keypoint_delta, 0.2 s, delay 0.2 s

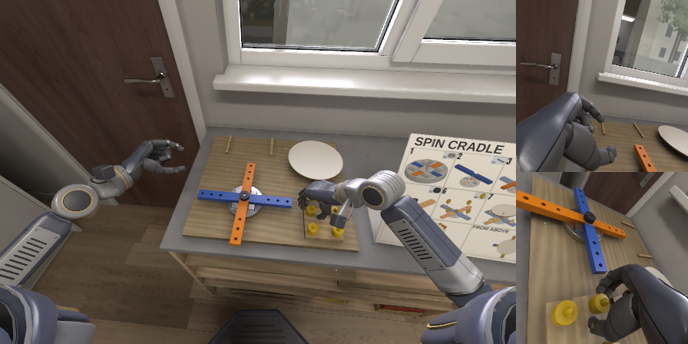R 166 553 315, 1 100 0, -70 0 71, 39, tips 15 20 124, 23 74 126, 6 74 125, -10 40 66, -21 39 60. L -215 405 392, 77 53 36, 18 36 -92, 27, tips 15 -18 124, 15 -76 126, 6 -44 74, -10 -40 66, -22 -40 59. Base. Head 0 50. Camera 604, 0 76 65, 100 0 0

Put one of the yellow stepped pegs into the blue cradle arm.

R500500500491500509509499491t500506500i500491500m500491500r500500499l500500500 L500500500501502496499498504t500500500i500499500m500500500r500500500l500500500 B500500500
